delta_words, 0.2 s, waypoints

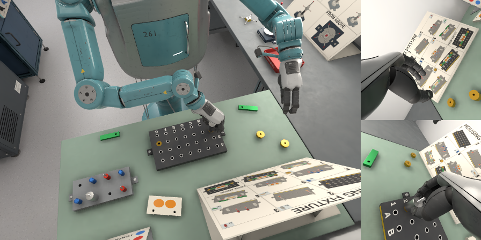R 90 650 356, 4 100 5, 82 0 -57, 18, tips 15 28 124, 24 62 125, 6 60 125. L 313 534 358, 18 90 -39, 13 37 92, 38, tips 15 -20 124, 24 -73 125, 6 -73 125. Base. Camera 719, -4 86 50, 100 4 0

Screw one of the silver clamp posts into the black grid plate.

R right 1 down 2 near 1 close 15t502514496i498490497m500496498 L right 0 open 1t500500500i500500500m500500500 B500500500
